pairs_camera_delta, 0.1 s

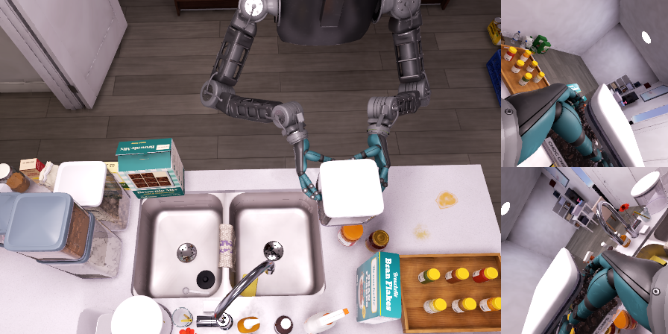R 229 30 1145, 87 48 -5, -49 87 0, 96, tips 14 0 126, 19 114 120, 2 117 122, -13 113 119. L 316 27 1142, -76 64 -11, -65 -76 6, 96, tips 14 5 125, 21 -115 120, 3 -118 122, -14 -115 119. Base. Camera 1515, -1 -42 -91

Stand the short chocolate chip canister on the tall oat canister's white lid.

R: position x=+16 y=-7 z=-4 rotation rx=-1.0 ry=+0.1 rz=-3.9 grip=-10 thumb thumb_x=+1 thumb_y=+1 thumb_z=+0 index index_x=+2 index_y=-17 index_z=+7 middle middle_x=+2 middle_y=-13 middle_z=+4 ring ring_x=+1 ring_y=-7 ring_z=+3 | L: position x=-17 y=-4 z=-2 rotation rx=-0.7 ry=+0.1 rz=+3.8 grip=-4 thumb thumb_x=+1 thumb_y=-2 thumb_z=+0 index index_x=+0 index_y=+14 index_z=+5 middle middle_x=+1 middle_y=+15 middle_z=+4 ring ring_x=+1 ring_y=+10 ring_z=+4 | base forward=+0 left=+0 turn_left=-6.4
